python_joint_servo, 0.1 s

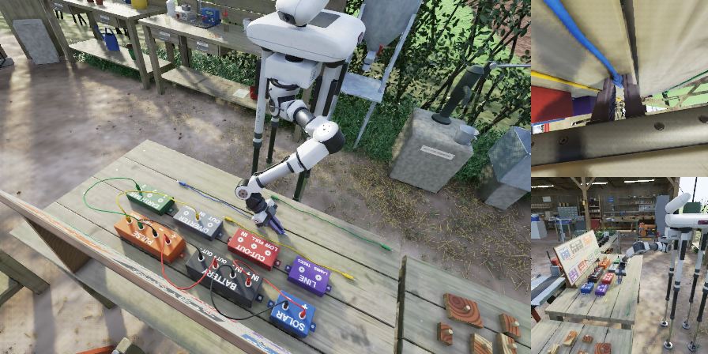R joints -52 103 126 115 -63 -96 26, 661 205 15, 3 75 -66, -100 4 0, 12. Torso joints 662. Base. Camera 1208 311 854, -67 -24 -71, -42 90 9
arm.servo_j([-0.913, 1.798, 2.195, 2.008, -1.101, -1.671, 0.447])
arm.gripper.move(0.012)
torso.move(0.662)
base.move(0.000, 0.000, 0.000)

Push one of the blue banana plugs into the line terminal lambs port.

arm.servo_j([-0.919, 1.794, 2.195, 2.004, -1.104, -1.659, 0.456])
arm.gripper.move(0.000)
